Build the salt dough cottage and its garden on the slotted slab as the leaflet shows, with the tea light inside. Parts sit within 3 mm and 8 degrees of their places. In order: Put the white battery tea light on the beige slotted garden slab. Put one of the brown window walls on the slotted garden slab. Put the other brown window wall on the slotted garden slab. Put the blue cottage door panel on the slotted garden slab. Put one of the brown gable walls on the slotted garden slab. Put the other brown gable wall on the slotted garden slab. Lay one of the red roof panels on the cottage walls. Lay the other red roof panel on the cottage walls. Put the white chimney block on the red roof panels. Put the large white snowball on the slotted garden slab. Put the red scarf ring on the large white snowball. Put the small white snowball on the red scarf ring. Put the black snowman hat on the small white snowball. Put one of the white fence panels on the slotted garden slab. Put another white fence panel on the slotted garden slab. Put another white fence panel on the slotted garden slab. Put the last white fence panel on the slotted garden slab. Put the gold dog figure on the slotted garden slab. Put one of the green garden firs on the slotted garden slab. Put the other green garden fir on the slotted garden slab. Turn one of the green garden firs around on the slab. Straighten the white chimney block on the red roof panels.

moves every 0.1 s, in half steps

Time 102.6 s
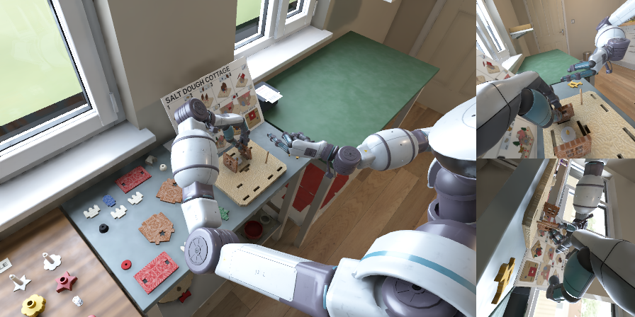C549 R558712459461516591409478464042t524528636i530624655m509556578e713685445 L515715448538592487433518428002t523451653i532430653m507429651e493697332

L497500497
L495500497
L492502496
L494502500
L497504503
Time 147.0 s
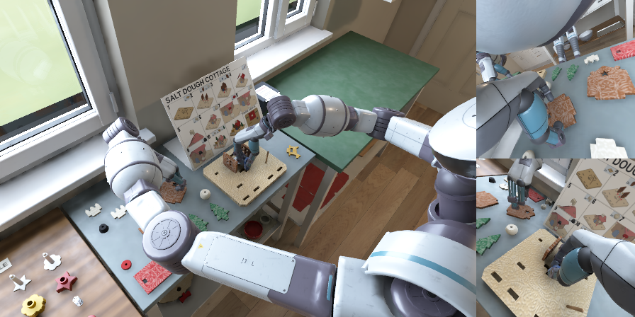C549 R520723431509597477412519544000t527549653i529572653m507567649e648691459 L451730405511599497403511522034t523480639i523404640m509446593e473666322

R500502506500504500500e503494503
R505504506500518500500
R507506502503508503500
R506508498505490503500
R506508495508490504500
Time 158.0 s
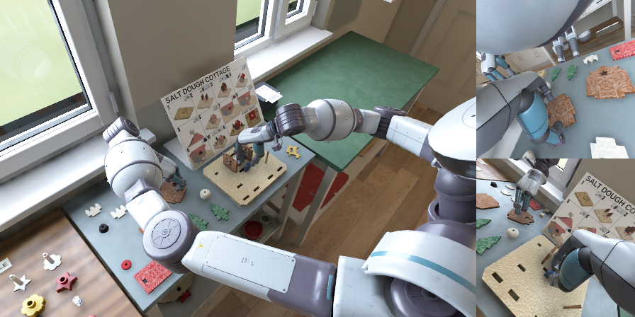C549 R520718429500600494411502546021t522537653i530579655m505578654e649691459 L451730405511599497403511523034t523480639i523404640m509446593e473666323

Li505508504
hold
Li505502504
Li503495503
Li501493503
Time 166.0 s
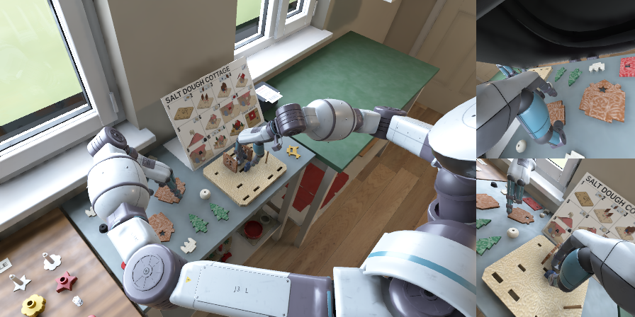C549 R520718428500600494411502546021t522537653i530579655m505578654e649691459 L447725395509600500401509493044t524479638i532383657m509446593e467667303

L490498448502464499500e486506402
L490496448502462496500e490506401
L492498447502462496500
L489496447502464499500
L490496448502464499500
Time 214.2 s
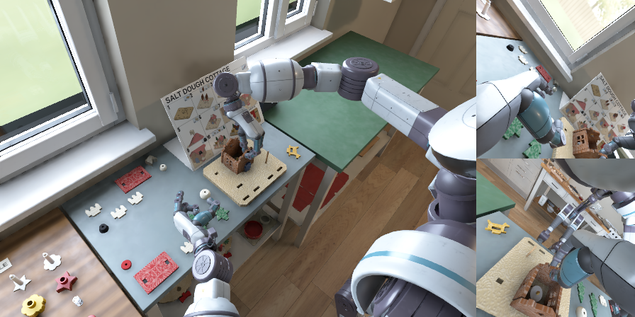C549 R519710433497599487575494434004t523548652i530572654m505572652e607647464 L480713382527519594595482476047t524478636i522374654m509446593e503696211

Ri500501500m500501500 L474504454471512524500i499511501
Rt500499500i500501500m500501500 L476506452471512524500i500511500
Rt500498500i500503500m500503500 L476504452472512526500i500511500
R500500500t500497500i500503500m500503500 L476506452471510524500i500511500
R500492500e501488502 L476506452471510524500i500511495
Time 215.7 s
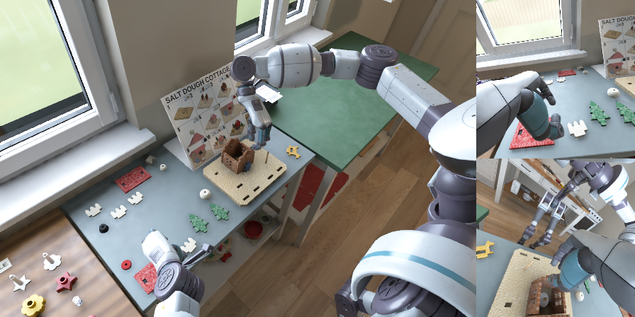C549 R526701437495599489548493413021t521538653i530578655m506579654e622639470 L461720345511589544584515448013t524465634i525418640m509446589e490638198

R526496515497538497500 L478510456471510524500t499507501i500497496m500500505
R526496515499538498500 L481510456471510524500i499491497m500500506
R526496515500538497500 L482512457471510524500t500512501i499488498
R524496516500538497500 L483518462474510522500t500510501i498488501
R524496516499538498500 L484524469479508518500t500508502
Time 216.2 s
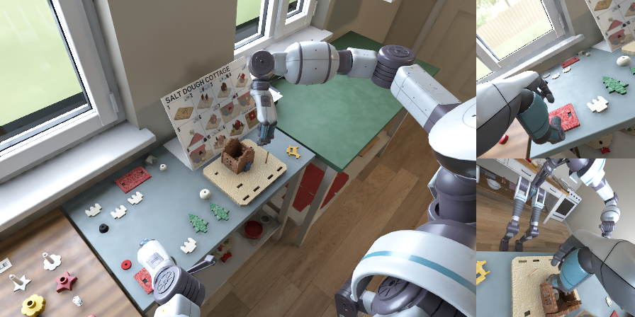C549 R532699441494599492512492401021t521537653i530578655m506579654e638640473 L455724331492598519574518436024t524473633i525411635m509446593e491633197

R524496516499538498500 L489530481486504512500
R524494516499538498500 L496530493494502505500t500502501
R523494515499538498500e565492503
R522496513499534498500e561490501 L500506500
R515498508499522498500 L500500500
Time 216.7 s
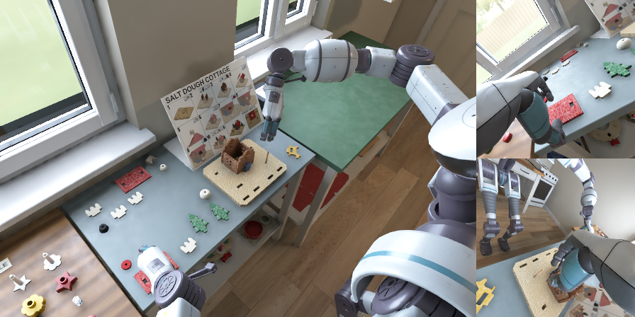C549 R538698445494600493479492403021t521537653i530578655m506579654e654639474 L453730329487598513572518433030t524477635i524407636m509446593e491635197

hold
L500502500
R498500501
hold
hold
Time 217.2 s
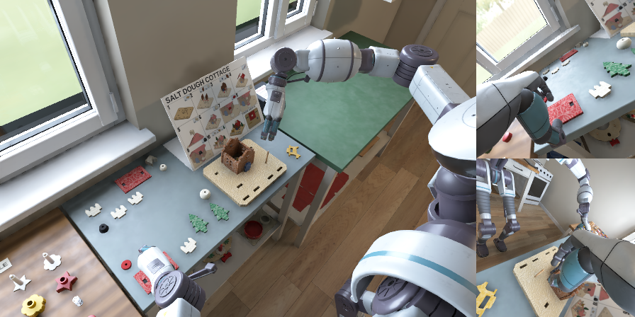C549 R539698446494600493475492404021t521537653i530578655m506579654e655639474 L453730329487598513572518433030t524477635i524406636m509446593e491635197

hold
R501500502
hold
hold
hold
R510498505502516499500
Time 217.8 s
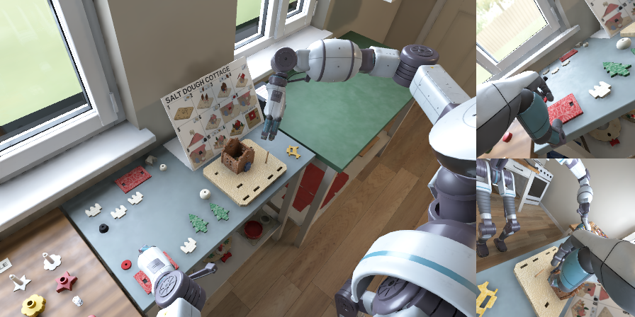C549 R539698446494600493474492404021t521537653i530578655m506579654e656639474 L453730329487598513572518433030t524477635i524407636m509446593e491635197

R520496512502530499500
R527494517499538498500
R526494515499538498500e559488495
R524496516500538497500e560484494
R523496515500538497500
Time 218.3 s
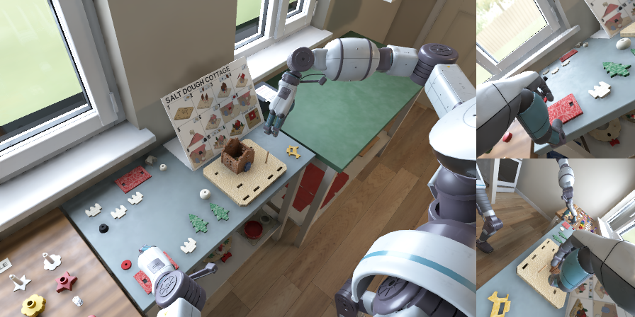C549 R546697450495600496444494418021t521537653i530578655m506579654e670636473 L454730329487598513572518433030t524477635i524406636m509446593e491635197

R523496515499538498500
R524494516500538500500
R526496515502538499500
R524496513500538497500
R523496515499538498500e547484487
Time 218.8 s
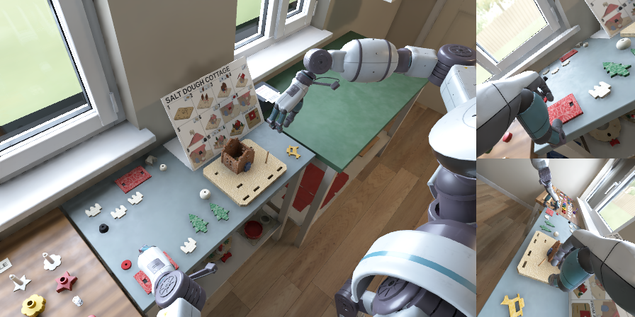C549 R552696454496600498419495442021t521537653i530578655m506579654e684635470 L454730329487598513572518433030t524477635i524406636m509446593e491635197

R524496516499538498500
R524494516500538497500
R524496513500538497500
R523494515502538499500
R524496516500538497500
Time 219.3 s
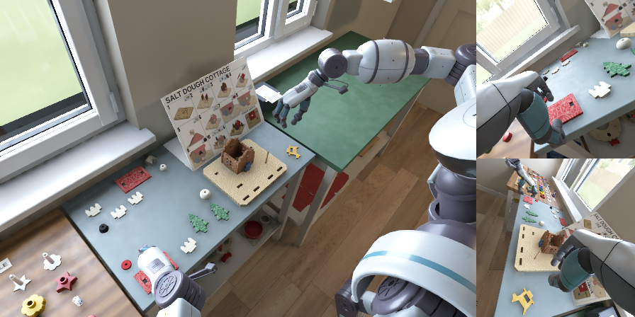C549 R558695458498600499404498473021t521537653i530578655m506579654e695632466 L453730329487598513572518433030t524477635i524406636m509446593e491635197

R523496515500536497500
R522496513500536497500
R517496511500528500500
R512496508500518500500
hold
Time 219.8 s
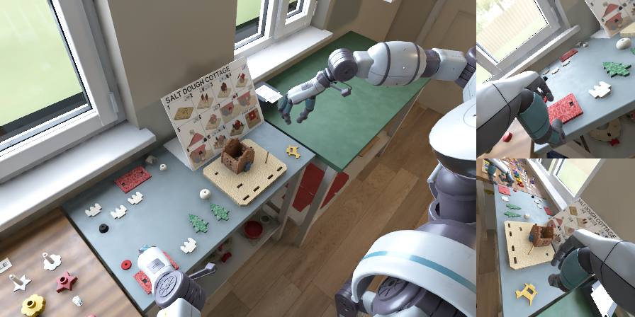C549 R562694461499600499400499497021t521537653i530578655m506579654e703632463 L454730329487598513572518433030t524477635i524406636m509446593e491635197

R501500502502504499500
hold
R500500500500500500500
hold
hold
hold
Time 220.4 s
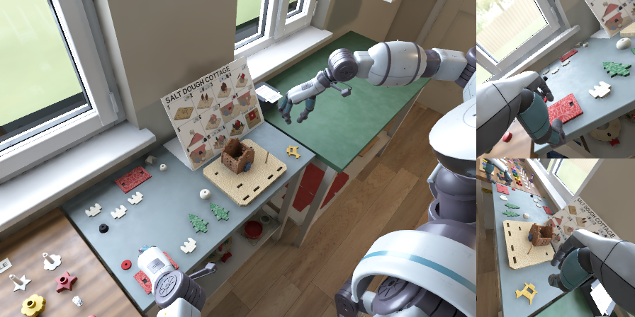C549 R563694461499600499400499497021t521537653i530578655m506579654e703632463 L453730329487598513572518433030t524477635i524406636m509446593e491635197

hold
hold
R499502498
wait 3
Li504505503
hold
Li504506503
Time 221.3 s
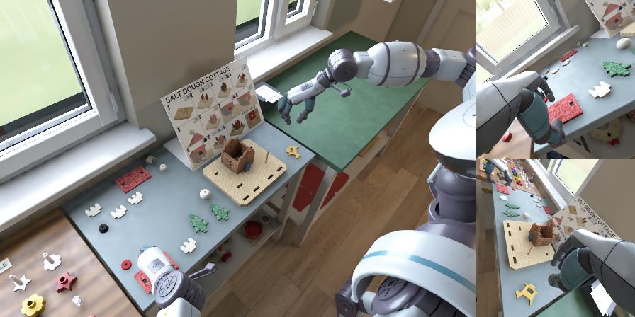C549 R562694461499600499400499497021t521537653i530578655m506579654e702632464 L453730329487598513572518433029t524477635i526409638m509446593e491635197

Li503506502
Li502504502
Li501501503
hold
Li500498503
Li500497503
Li500497503
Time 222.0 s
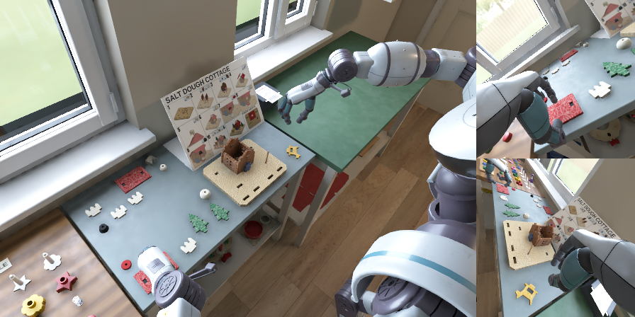C549 R562694461499600499400499497021t521537653i530578655m506579654e702632464 L453730329487598513572518433028t524477635i530412645m509446593e491635197

Li500496503
Li500496502
Li500496502
Li500496502
Li500497502
Li500497502
Li500496502
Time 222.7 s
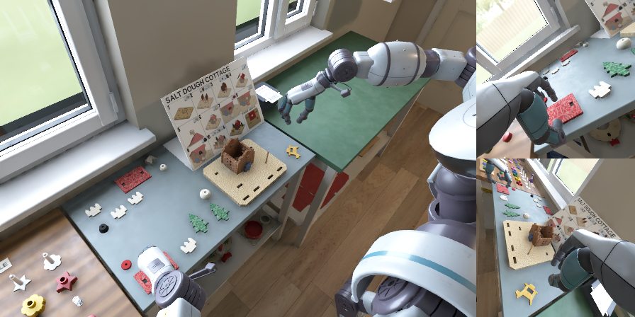C549 R562694461499600499400499497021t521537653i530578655m506579654e702632464 L453730329487598513572518433032t524477635i530404650m509446593e491635197

Li500496502
Li500496502
Li500496501
Li500496501
Li500496501
Li500496501
Li500496501
Li500496501
Li500496501
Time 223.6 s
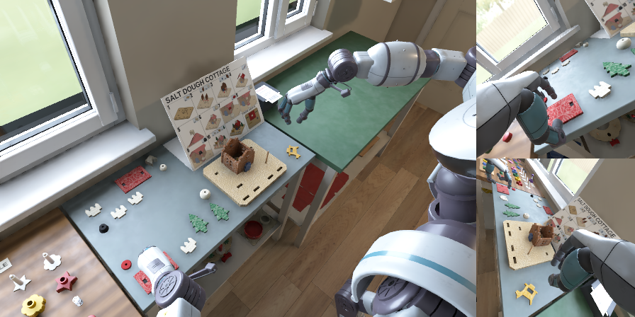C549 R562694461499600499400499497021t521537653i530578655m506579654e702632464 L453730329487598513572518433038t524477635i530392654m509446593e491635197

Li500496501
Li500496501
Li500496501
Li500495500
Li500495500
Li500495500
Li500496500
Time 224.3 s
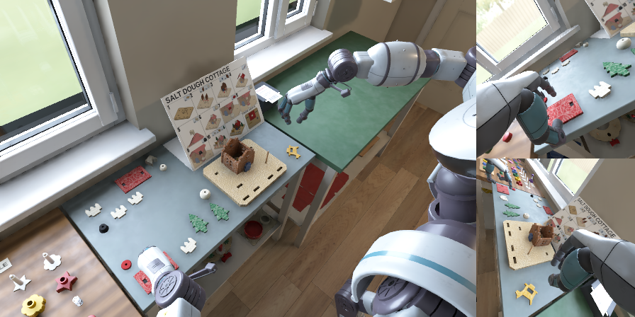C549 R562694461499600499400499497021t521537653i530578655m506579654e702632464 L453730329487598513572518433043t524477635i530381655m509446593e491635197

Li500496500
hold
hold
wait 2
L500506500500498500500
L499512498
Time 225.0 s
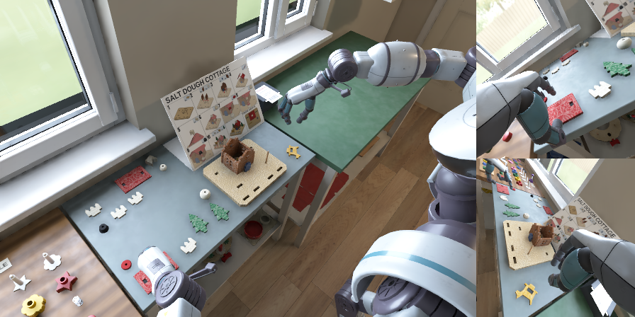C549 R562694461499600499400499497021t521537653i530578655m506579654e702632464 L453731329487598513572518433045t524477635i530378655m509446593e491636197

L499520498500498500500
L497524500501498502500
L498524501
L498522501
L500516500
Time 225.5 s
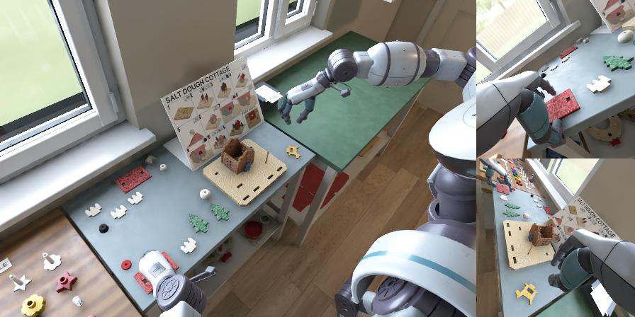C549 R562694461499600499400499497021t521537653i530578655m506579654e702632464 L453736329486598513573519434045t524477635i530378655m509446593e490640198

L500512500
hold
hold
Li500500499
hold
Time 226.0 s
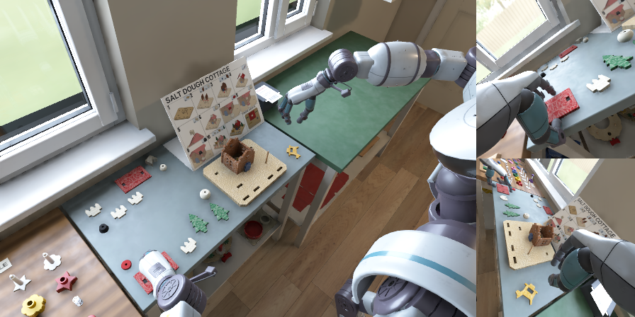C549 R562694461499600499400499497021t521537653i530578655m506579654e702632464 L453736328487598513573518434044t523476634i530378655m509446593e490640198

Lt501499500i492504500
Lt501496499i492507500
Lt501493500i493510501
L500508500t500491500i497512500
Li499514500
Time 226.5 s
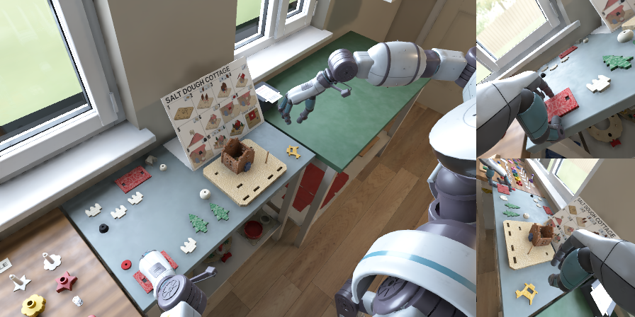C549 R562694461499600499400499497021t521537653i530578655m506579654e702632464 L453736329486598513573519434036t524470633i522383654m509446593e490640198

Lt500502502i500505501
Lt500506503i501506502m500500499
R499500498 Lt500504503i501510502m500501496
Lt500501502i501512502
Lm500500496
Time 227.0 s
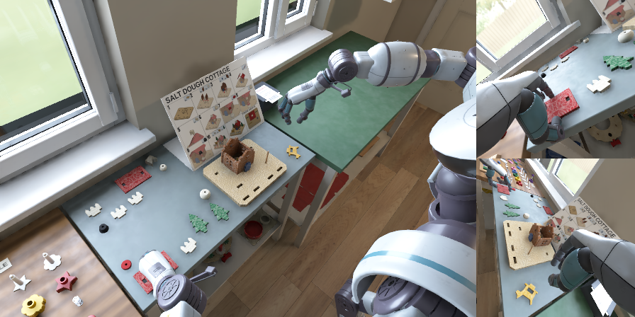C549 R562694461499600499400499497021t521537653i530578655m506579654e702632464 L453736329486598513573519434035t524471635i521385655m509446590e490640198

Lm500500496
Lm500500496
hold
Lm500500496
hold
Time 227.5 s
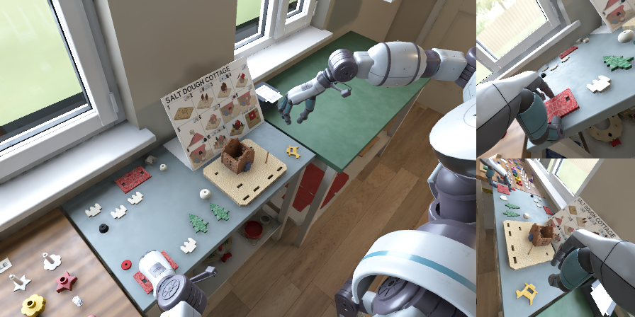C549 R562694461499600499400499497021t521537653i530578655m506579654e702632464 L453736329486598513573519434034t524471635i522385655m509446585e490640198

Lm500500496
hold
Lm500499497
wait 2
L500508497
L500506497
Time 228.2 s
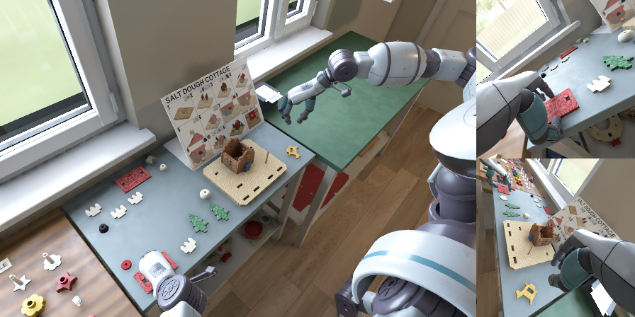C549 R562694461499600499400499497021t521537653i530578655m506579654e702632464 L453736329486598513573519434035t524471635i522385655m509445579e490640198

L502504499
L502502499
hold
L502500499
hold
L500498500
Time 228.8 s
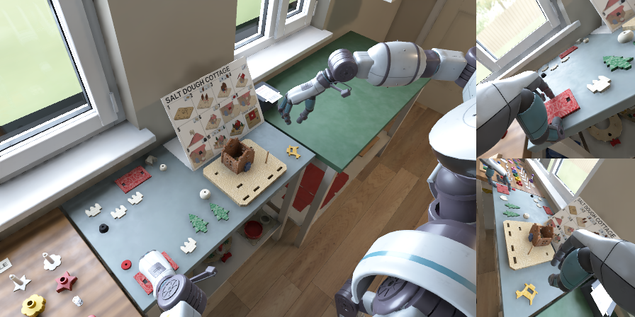C549 R562694461499600499400499497021t521537653i530578655m506579654e702632464 L453736328486598513573519434035t524472636i522387655m509445579e491640198

L500496500t500498499i500508500m500499499
L500494500
L500490500
L500484500
L500476500
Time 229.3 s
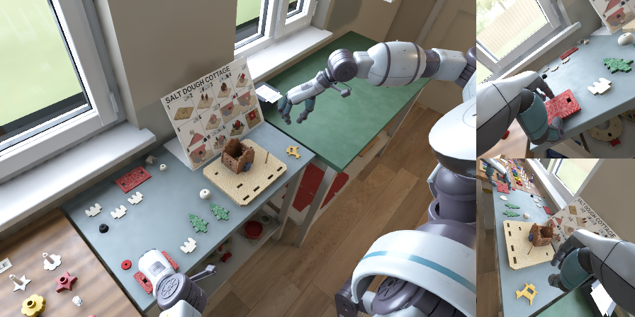C549 R562694461499600499400499497021t521537653i530578655m506579654e702632463 L453733328486598513573519434036t524472637i521388655m509444579e491638198

L500472503
L504472515497504500500
L510474531494510500500
L524472556489520499500
L536466577486528499500
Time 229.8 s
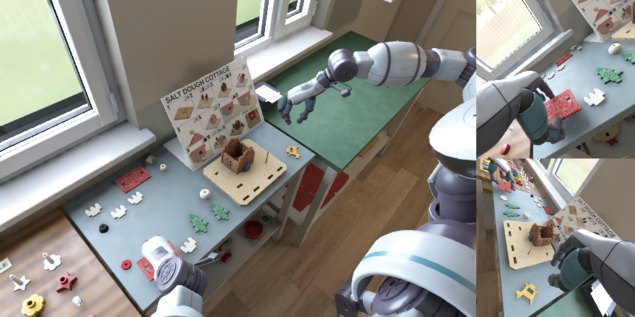C549 R562694461499600499400499497021t521537653i530578655m506579654e702632464 L457726337488599509566515426036t524472637i521388655m509444579e490642199

L546462592484532500500e470598557
L549460592484532500500
L550462594482532500500
L552464592482534500500
L550464594483534499500
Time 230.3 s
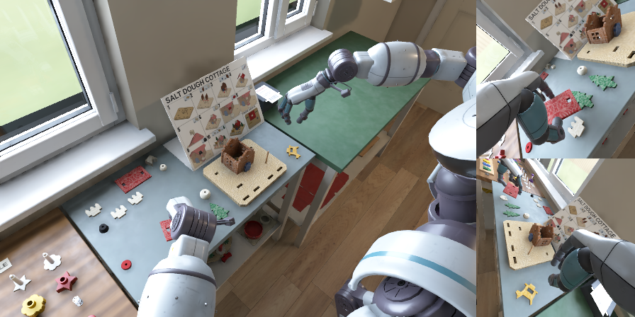C549 R562694461499600500400499497021t521537653i530578655m506579654e702632464 L470716360489599497541502409036t524472637i521388655m509444578e481667219

L550462594483532499500e458560621
Re500492500 L550464594483532499500e460544633
L551462595484532500500
L551462595484532500500
L553464594483532499500
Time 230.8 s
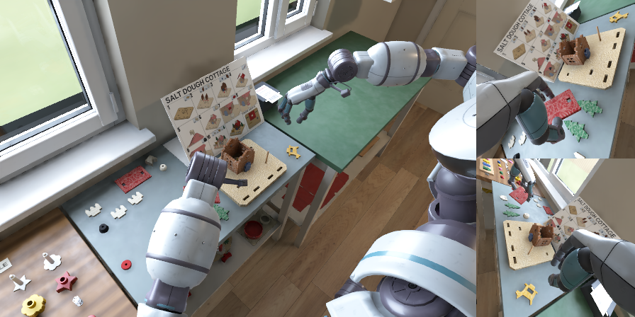C549 R562694461499600500400499497021t521537653i530578655m506579654e702631464 L483706384487598486512487402036t524472637i521388655m509444578e471679254

L552464592483532499500
L552464592483532499500
L553464594484534500500
L553462594486534499500e498476640
L553466594486532499500e505470637
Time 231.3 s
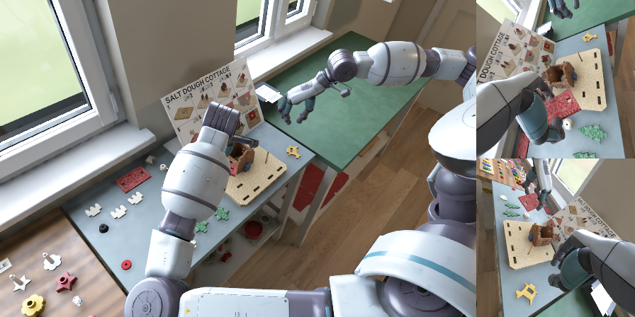C549 R562694461499600499400499497021t521537653i530578655m506579654e702631464 L497696408481595476483473405036t524472637i521388655m509444578e469677291

L552468592483532499500
L554478593484532500500
L552488592484532500500
L553504591484532500500
L553514591486532499500
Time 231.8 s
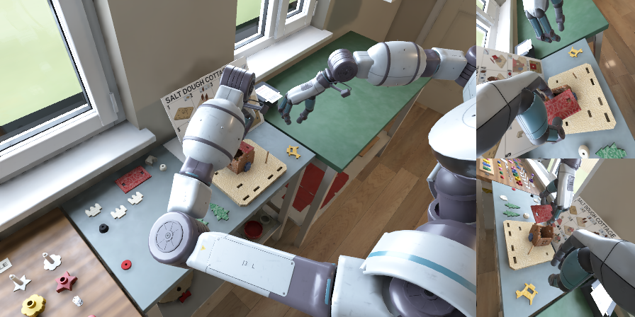C549 R562694461499600500400499497021t521537653i530578655m506579654e702631464 L510693431474591468457459420036t525472637i521388655m509444578e475670325

L552530590486532499500
L548540585486530499500e554484598
L537546566489526499500e538474573
L522546542493520501500e520474543
L503536513e505492512
